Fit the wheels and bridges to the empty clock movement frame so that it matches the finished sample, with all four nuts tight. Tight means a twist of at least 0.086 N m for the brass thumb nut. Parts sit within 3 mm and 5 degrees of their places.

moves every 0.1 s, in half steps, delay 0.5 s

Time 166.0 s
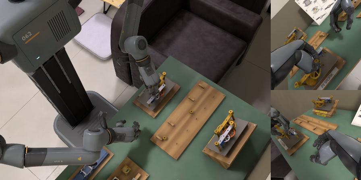C562 R476773354507574566594516472030t517523623i526570625m506570625r485571621e368708312 L499767394501600498441502581012t518467622i525439623m506438623r486458557e491691500

L500502500500498500500i499506500m500501500
L498502501500496500500t500498500i500502500m500501500
L498500501500510500500t501484496i499507497m500507497r500500499e507484505
L498500501500534500500t503471489i499513493m500513493r500500497e520456518
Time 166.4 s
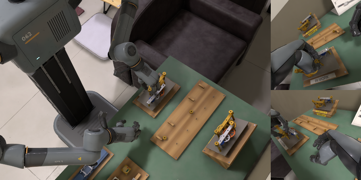C562 R476773354507574566595516472030t517523623i526570625m506570625r485571621e368708312 L499767393502600498414502551016t517470623i525438625m506439625r487460564e485705496

R497500499 L498500501500550500500t505465483i498519491m500518490
L499500503500556500500r500500497
L501498502500556500500m500518491r500500497
L501498502498558501500t503469485
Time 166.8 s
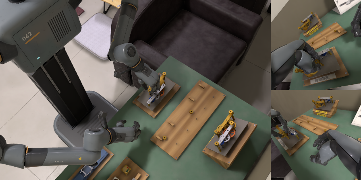C562 R476774354507574566595516472030t517523623i526570625m506570625r485571621e368708312 L499767393502600499413502548014t517472624i524442626m506441625r487459567e484706495

L500498500498558501500r500500497
L500498500500558500500
L500498500500556500500m500517490r500500497
R500500500 L500498500498556501500
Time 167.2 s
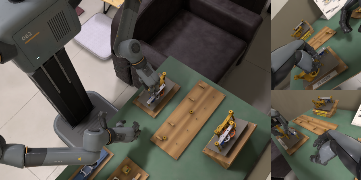C562 R476774354507574566595516472030t517523623i526570625m506570625r485571621e367708312 L499767393501600498432502573005t518465622i524443624m506442624r487459563e489696499

L500498500498544501500
Lr500499499
L500498500
hold
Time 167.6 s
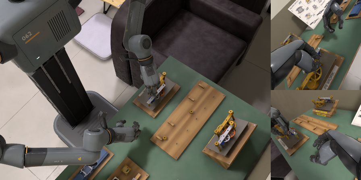C562 R476774354507574566595516472030t517523623i526570625m506570625r485571621e367708312 L499767394500600497468503595005t519465622i524443624m506443624r487459560e495683500

Lt501468485r500499499
L499498498500490500500t500483494i499509497m500509496
L499498498500472500500t501500500i500501500m500501500r500501500e485524514
L499498498500452500500t501500500i500499500m500499500r500501501
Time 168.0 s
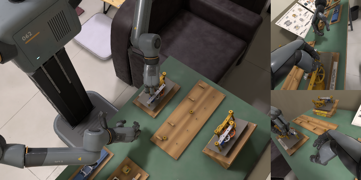C562 R476774354507574566595516472030t517523623i526570625m506570625r485571621e368708312 L499767394499600496497504600005t519465622i524443624m506443624r487459558e500674496

L499498498502436499500t501501500i500498500m500499500
L500498500500428500500t500501499i500498499m500498499
L500498500500424500500t500501499i500498499m500498499
L500500500500424500500t500503499i500496500m500496499
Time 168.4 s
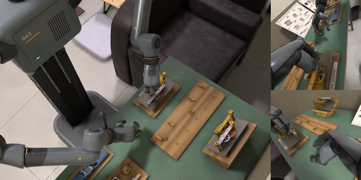C562 R476774354507574566595516472030t517523623i526570625m506570625r485571621e368708312 L499767394499600496495504600006t518466623i524443624m506443624r487458557e500675496

L500502500501426497500t500502500e464586475
L498502501502440499500t498499501i500502501m500503501r500501509
L497502499502468499500m500503501
Li500504500m500504500
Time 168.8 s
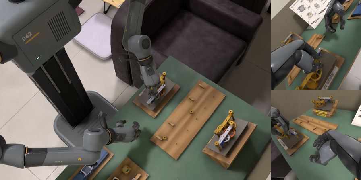C562 R476774354507574566595516472030t517523623i526570625m506570625r485571621e368708312 L499767393500600497454503589012t519469623i525441624m506440625r487459558e493687500

L499502498502498499500t500497501i499506500m500505500
L500500500500498500500t500496501i500501500m500501500
L498500501500496500500t501495499i500503499m500503499
L498502501500510500500t502480493i499509496m500509495r500500498
